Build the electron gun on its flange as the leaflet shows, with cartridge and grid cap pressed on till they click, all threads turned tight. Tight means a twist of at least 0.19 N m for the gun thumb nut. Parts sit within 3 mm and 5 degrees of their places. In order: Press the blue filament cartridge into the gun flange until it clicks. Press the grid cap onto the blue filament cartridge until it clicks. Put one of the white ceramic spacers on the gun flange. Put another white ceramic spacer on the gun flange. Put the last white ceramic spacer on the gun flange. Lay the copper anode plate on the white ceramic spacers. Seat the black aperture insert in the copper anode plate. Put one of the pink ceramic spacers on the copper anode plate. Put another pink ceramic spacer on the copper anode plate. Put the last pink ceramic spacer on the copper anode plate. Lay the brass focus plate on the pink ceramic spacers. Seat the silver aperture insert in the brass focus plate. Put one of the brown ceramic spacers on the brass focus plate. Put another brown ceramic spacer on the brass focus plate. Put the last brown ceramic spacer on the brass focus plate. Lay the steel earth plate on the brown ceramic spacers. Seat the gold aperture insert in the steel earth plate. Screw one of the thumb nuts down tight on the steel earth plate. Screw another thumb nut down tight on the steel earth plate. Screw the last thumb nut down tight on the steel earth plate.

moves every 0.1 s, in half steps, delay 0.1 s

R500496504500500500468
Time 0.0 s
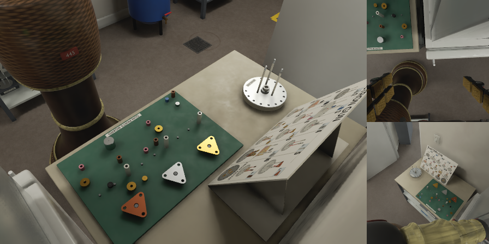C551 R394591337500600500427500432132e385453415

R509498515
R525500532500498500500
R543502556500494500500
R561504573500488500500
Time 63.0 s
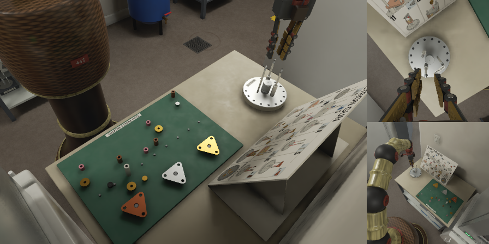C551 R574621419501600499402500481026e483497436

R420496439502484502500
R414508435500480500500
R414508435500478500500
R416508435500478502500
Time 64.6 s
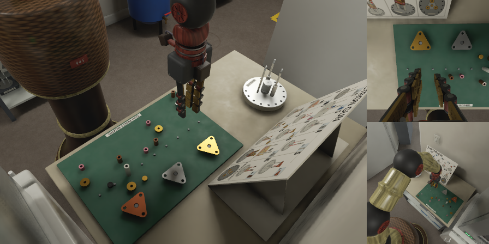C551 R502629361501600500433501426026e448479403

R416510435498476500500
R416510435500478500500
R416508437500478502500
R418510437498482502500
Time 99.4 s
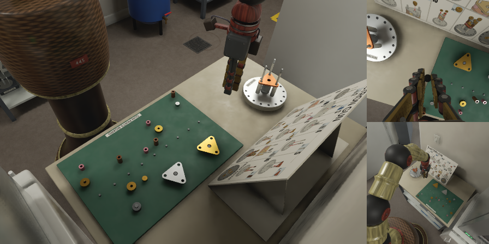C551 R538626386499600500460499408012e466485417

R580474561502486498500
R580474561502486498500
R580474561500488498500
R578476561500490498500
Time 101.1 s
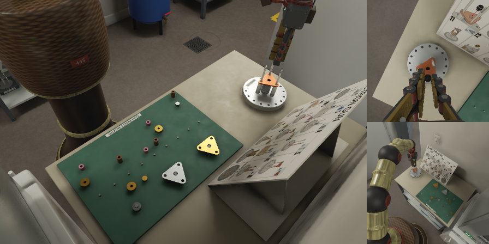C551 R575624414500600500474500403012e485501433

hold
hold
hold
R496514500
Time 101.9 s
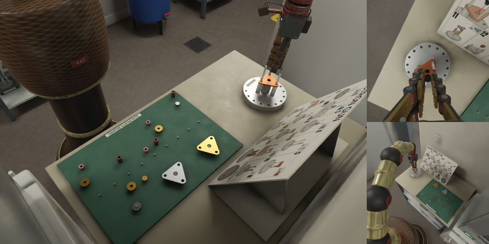C551 R574634413500600500475500403012e487507432

R494532501
R496520500
R496512500
R498508500
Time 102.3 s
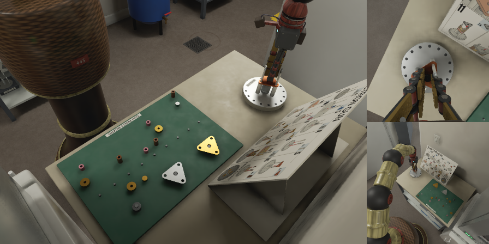C551 R574640413500600500475500403012e488511432

R496508500
hold
hold
hold
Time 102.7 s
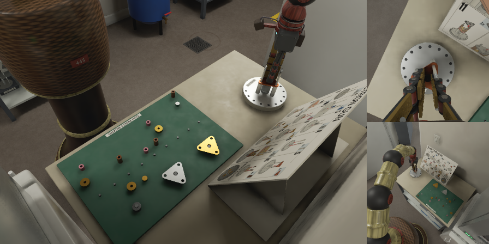C551 R574641413500600500475500403012e489512432

R496498500498500500510
R496498500498500500508
R496498500500500500500
hold
hold
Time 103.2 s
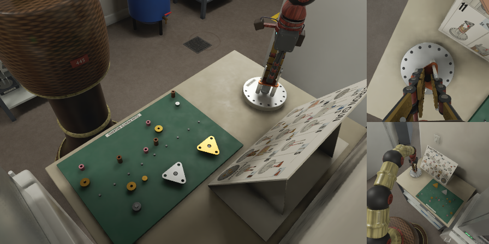C551 R574642413500600500475500403017e489512432

hold
hold
hold
hold
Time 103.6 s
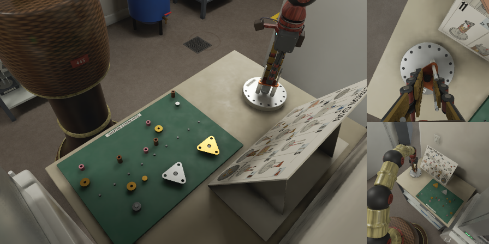C551 R574642413500600500475500403020e489512432

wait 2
R498476500
R496450500
R496420500
R494408499500500500506
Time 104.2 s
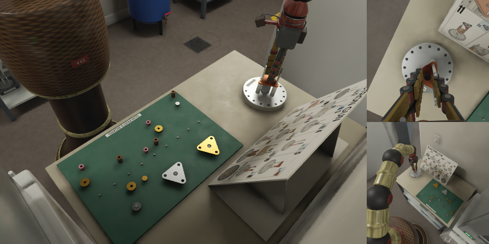C551 R574635413500600500475500403020e486506433

R481416494
R461440487500502500500
R434474478500506500500
R411498468500508502500
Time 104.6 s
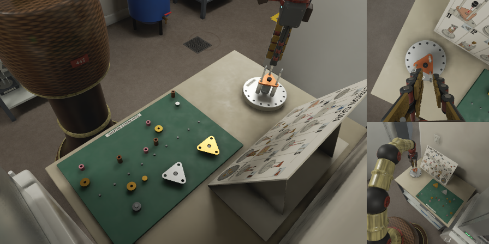C551 R570621412501600500474500403020e482496432

R396516463500510502500
R396520463500512500500
R396522463500514502500
R398520465500514502500
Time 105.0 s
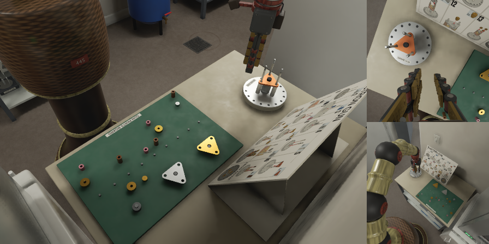C551 R550624404501600500467500406026e472486428

R398522465500512502500
R396522463500512500500
R396522463500512500500
R396520465500512502500
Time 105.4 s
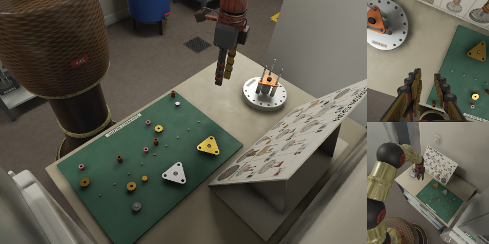C551 R526630395501600500457501410026e461480421

R396522465500514502500
R398522463498514502500
R396522463498512502500
R398522465500512500500
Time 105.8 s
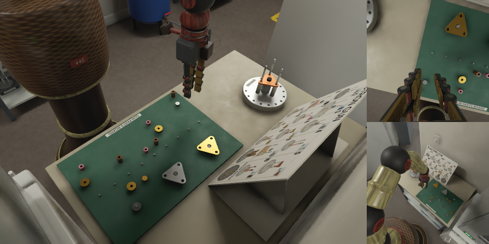C551 R506635388500600500449500414026e455478416

R398522465500512500500
R400524465498510502500
R419532471498508502500
R442540481
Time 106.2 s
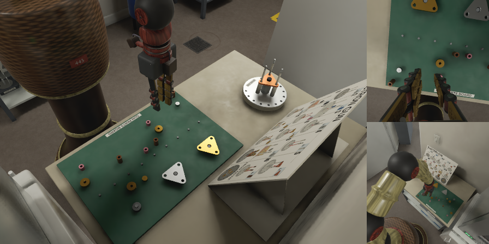C551 R485641380501600500442501419026e447478409

R467536491
R488528497
R498512498
R498500500
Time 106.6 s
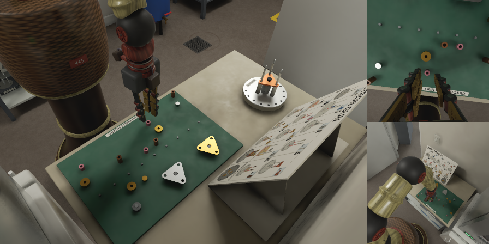C551 R477650377500600500441500420026e446484403

hold
hold
R496516500
R496534500
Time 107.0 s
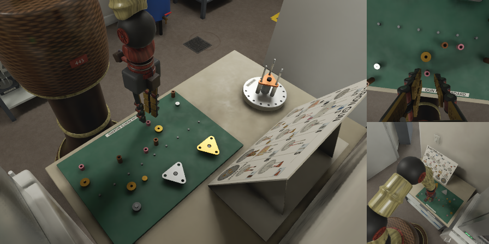C551 R477650377500600500441500420026e447484403

R496536502
R498522500
R498510500
hold
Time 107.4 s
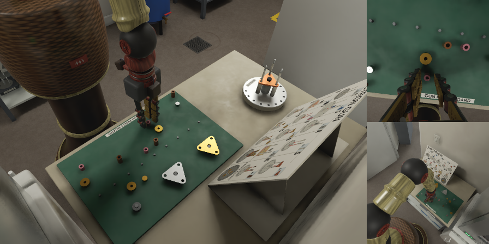C551 R477657377499600500440500420026e449489401

R496496502
R496496502500500500474
hold
hold
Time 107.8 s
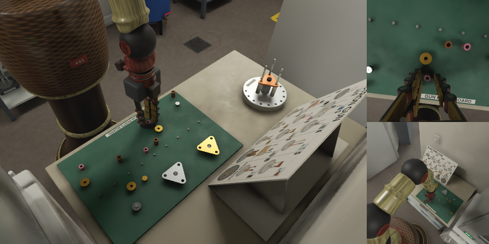C551 R477657377500600500440499420026e449489401

hold
hold
hold
hold
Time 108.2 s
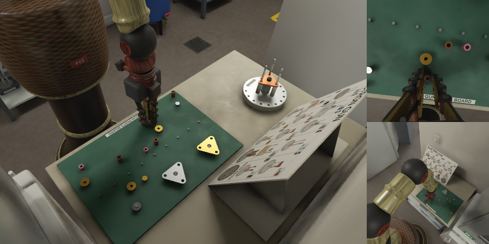C551 R477657377500600500441499420012e449489401

hold
hold
hold
hold
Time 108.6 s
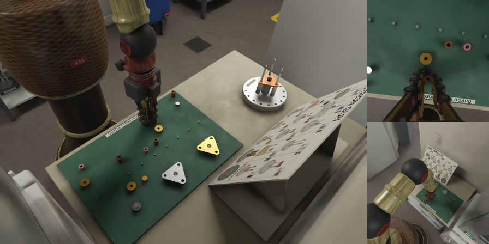C551 R477657377499600500441499420011e449489401

hold
R500474500
R506450501500502498500
R529436507500504498500
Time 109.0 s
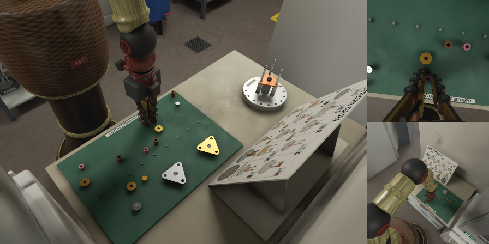C551 R477654377500600499440500420011e448485403

R550438518502506500500
R576448523502508502500
R591460526500512502500
R595468528500514500500
